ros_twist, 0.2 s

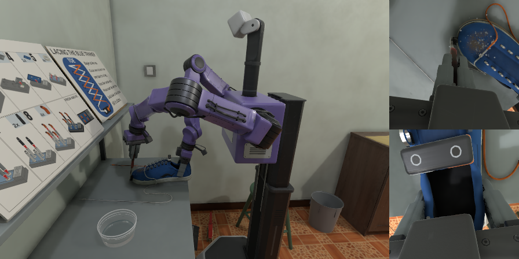R 349 -45 44, 29 3 -96, 8 -100 -1, 73. L 558 23 158, 22 -14 -97, -82 -56 -10, 9. Base. Camera 321 885 567, -4 -95 -31, -100 4 2

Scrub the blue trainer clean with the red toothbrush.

right_twist: {linear: {x: 0.000, y: 0.000, z: 0.000}, angular: {x: 0.00, y: 0.00, z: 0.00}}
right_gripper: {position: 0.063}
left_twist: {linear: {x: -0.035, y: 0.050, z: -0.004}, angular: {x: -0.25, y: 0.27, z: 1.11}}
left_gripper: {position: 0.000}
cmd_vel: {linear: {x: 0.000, y: 0.000}, angular: {z: 0.00}}
